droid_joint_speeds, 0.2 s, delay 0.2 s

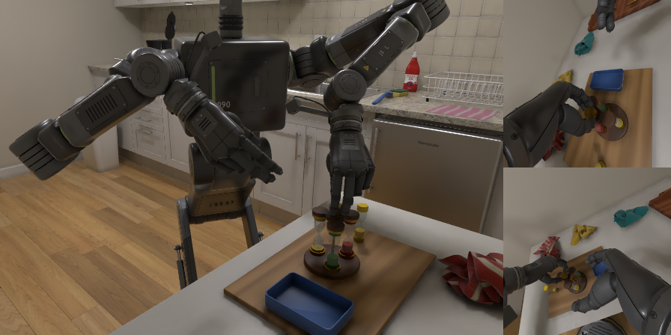R joints 61 44 -42 118 -105 73 -95, 450 -60 254, -19 78 -60, 96 1 -29, 84, tips 15 -3 125, 24 96 125, 6 97 125, -10 40 66, -21 39 59. L joints 126 29 -133 117 63 -41 84, 469 85 148, -1 -1 -100, -95 32 1, 19, tips 15 -29 124, 24 -64 125, 7 -63 125, -10 -43 56, -22 -42 51. Torso joints 278. Base. Camera 1035 -265 463, -89 28 -35, 30 95 0

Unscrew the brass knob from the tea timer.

[0.00, 0.00, 0.00, 0.00, 0.00, 0.00, 0.00, 0.12, 0.000, 0.000, 0.000, 0.000, 0.000, 0.000, 0.000, 0.000, 0.000, 0.000, 0.000, 0.000, 0.000, 0.000, 0.000, -0.20, -0.59, 0.28, -0.51, 0.84, -1.23, 1.47, 0.96, 0.000, 0.000, 0.000, 0.000, 0.000, 0.000, 0.000, 0.000, 0.000, 0.000, 0.000, 0.000, 0.000, 0.000, 0.000, 0.000, 0.000, 0.000, 0.00]
